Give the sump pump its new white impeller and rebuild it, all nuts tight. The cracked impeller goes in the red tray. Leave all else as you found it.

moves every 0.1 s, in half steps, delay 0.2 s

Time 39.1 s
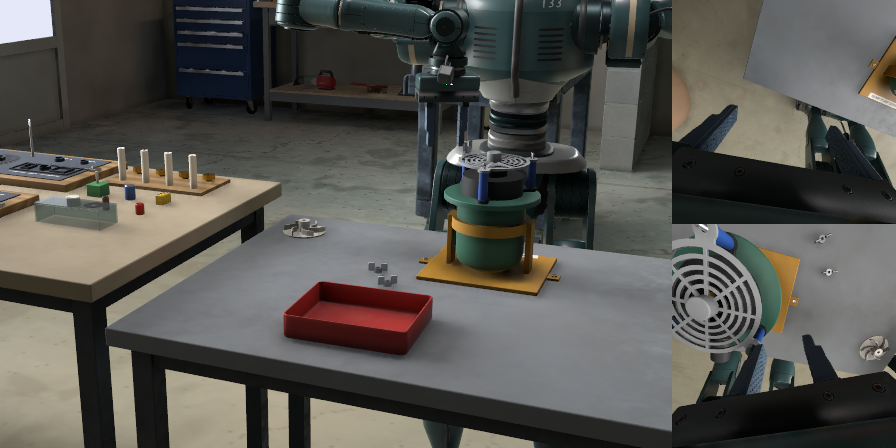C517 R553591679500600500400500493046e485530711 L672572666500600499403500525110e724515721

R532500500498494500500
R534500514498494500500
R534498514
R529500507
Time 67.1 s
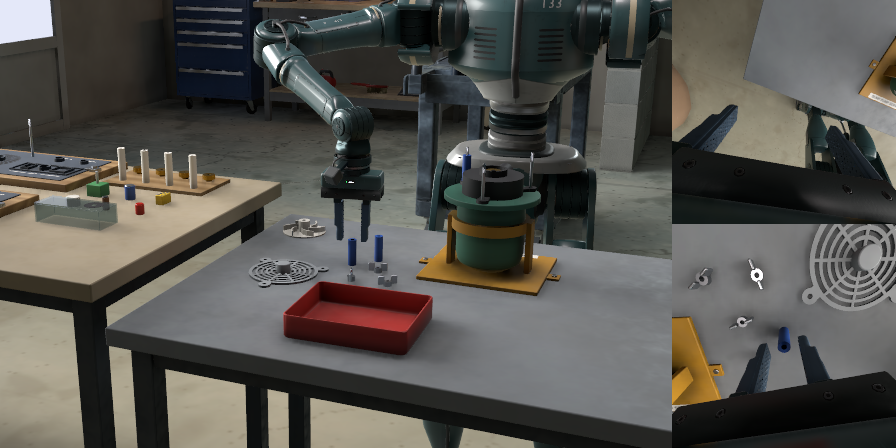C517 R508632674500600500402500522036e470550733 L672572666500600499403500525110e724515721

R531414502500494500500
R543416505500494500500
R553420506500494500500e506466481
R561424507502494500500e511466474
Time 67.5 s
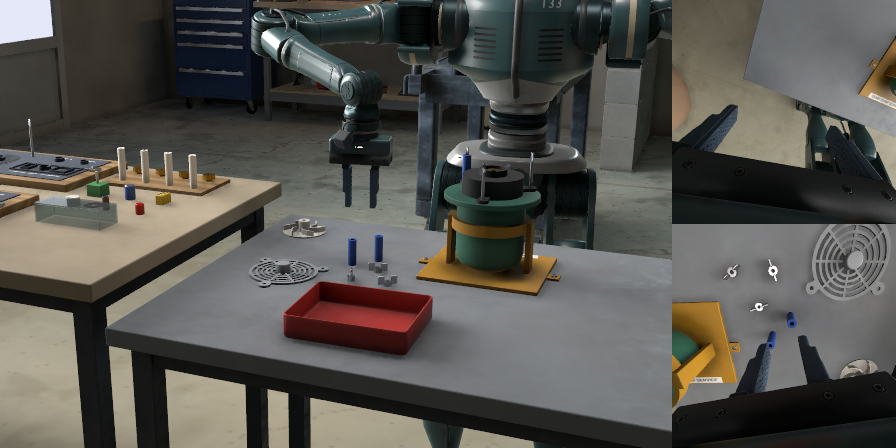C517 R516612675500600499402500518036e470544734 L672572666500600499403500525110e724515721

R565428508502494500500e514470468
R570434510500494500500e520472463
R575438507500494500500
R580446510502494500500
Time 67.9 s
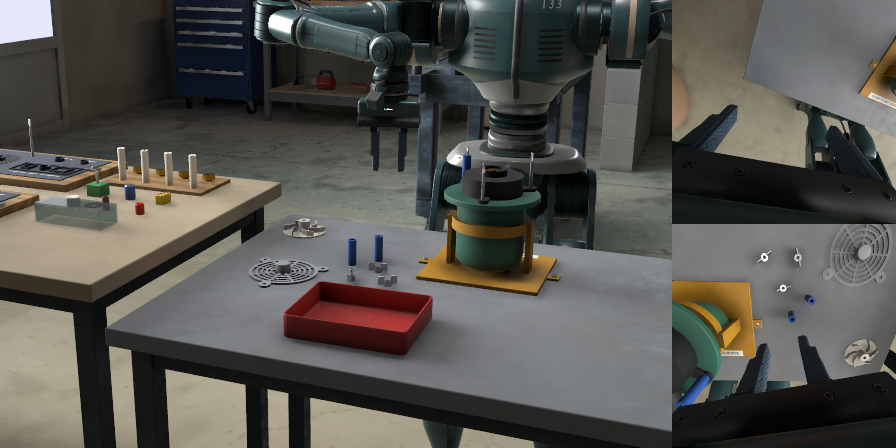C517 R529598677500600499401500514036e473536727 L672572666500600499403500525110e724515721

R584450510500494500500
R588460510500494500500
R592470511500494500500
R584494508500494500500
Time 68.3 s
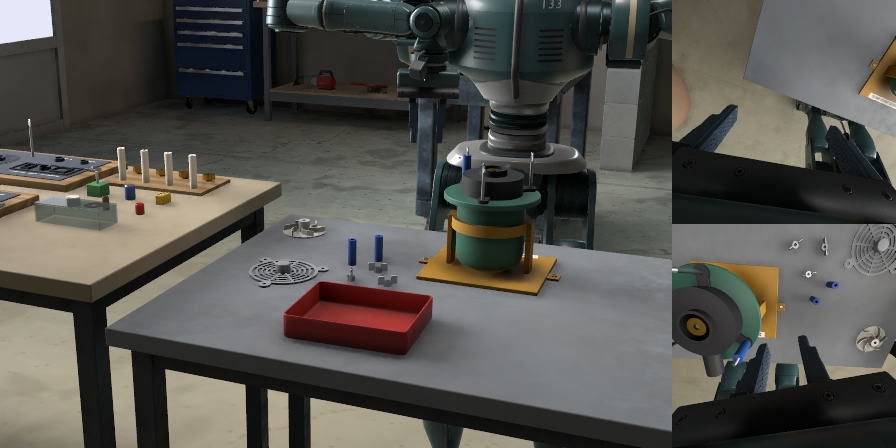C517 R550586680500600500400500509036e482531716 L672572666500600499403500525110e724516721

R565528506500494498500
R541550505e527516471
R516552502
R502546502
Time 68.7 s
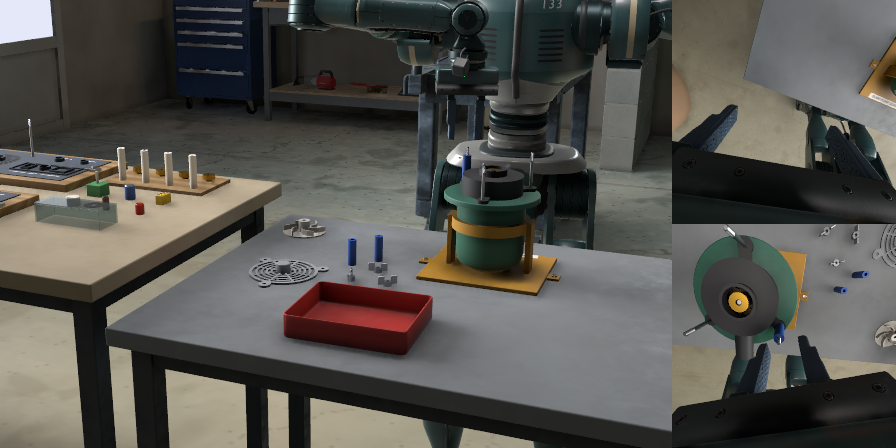C517 R562591682500600500400500505036e491531706 L673572666500600499403500525110e724515721

R498536500
R500524500
R500514498
R500508500
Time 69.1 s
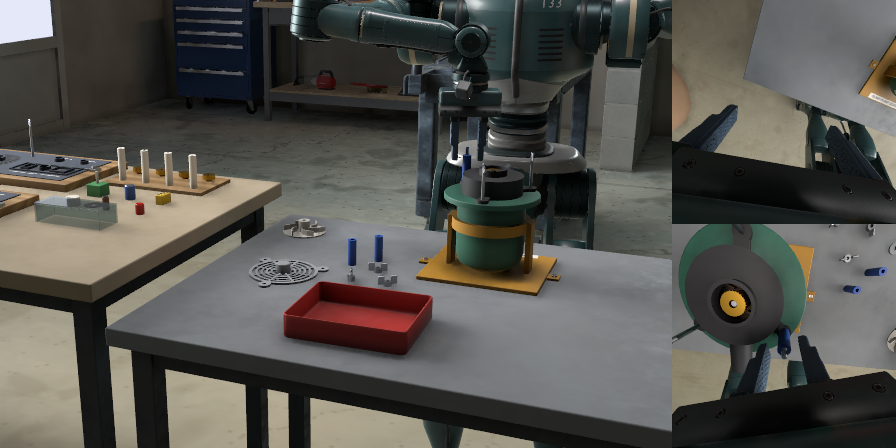C517 R563599682500600500400500505036e491535705 L672572666500600499403500525110e724515721

hold
hold
hold
R500500500500498500464
hold
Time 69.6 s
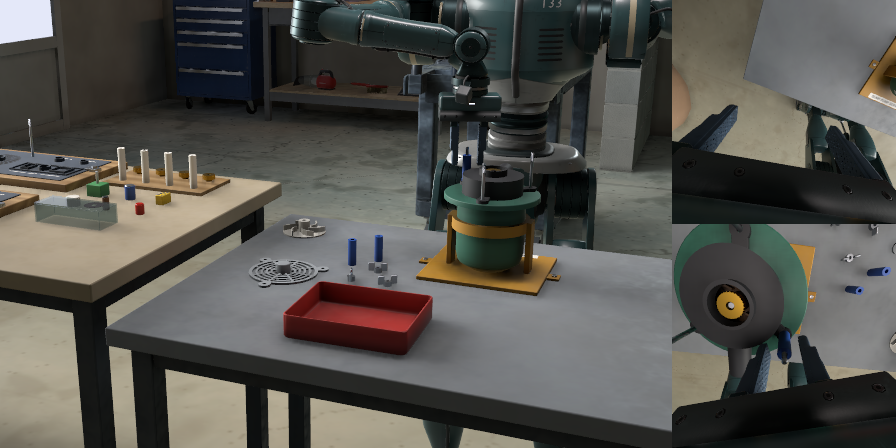C517 R563600682500600500400500505036e491536705 L672572666500600499403500525110e724515721

hold
hold
hold
hold
hold
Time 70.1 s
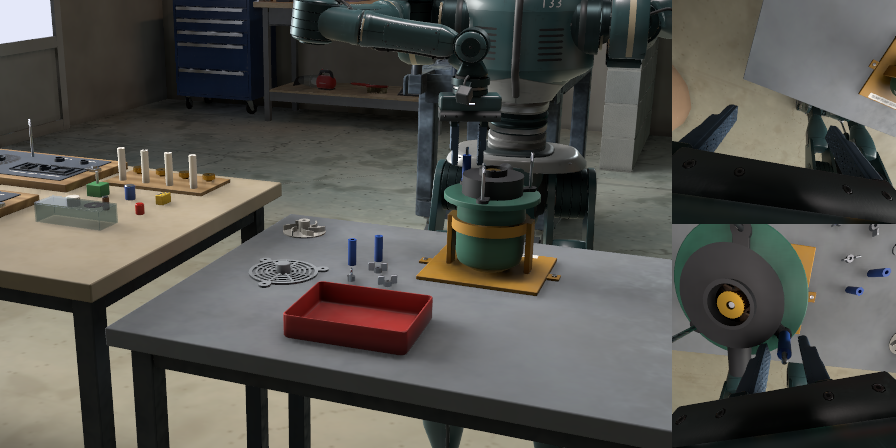C517 R563600682500600500400500505033e491536705 L672572666500600499403500525110e724515721

hold
hold
hold
R500492500
